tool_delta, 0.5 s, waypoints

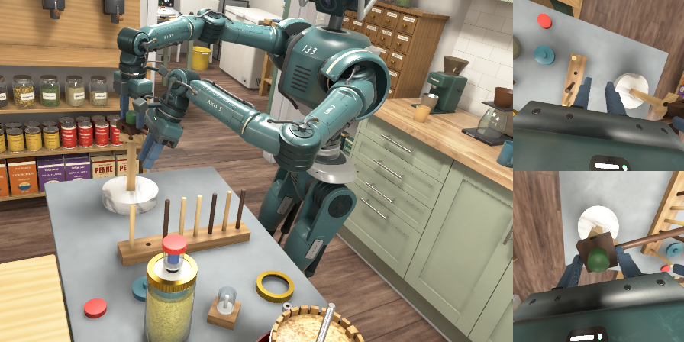R -272 454 1077, 1 100 0, 76 -1 -65, 60. L -192 477 897, -35 93 -12, -51 -8 85, 27. Base. Camera 1518, 7 46 89, 99 -16 0

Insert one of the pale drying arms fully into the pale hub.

R501500496500500502489 L527444546508462506500 B500500500
